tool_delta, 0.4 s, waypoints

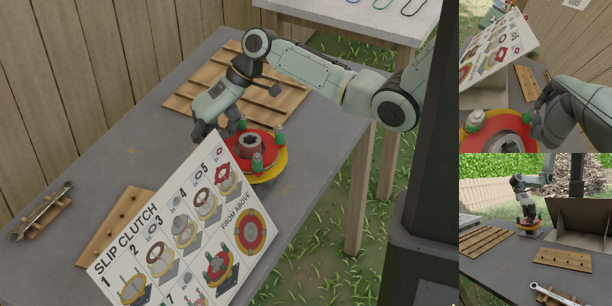R -98 1009 1093, -5 100 -3, -92 -6 -40, 3, tips 18 40 128, 24 69 130, 8 54 76, -14 52 68. Base. Camera 1149, -4 69 72, 100 6 0

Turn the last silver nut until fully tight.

R500498500500498531497t508524487i505477485m500500500r500500500 B500500500
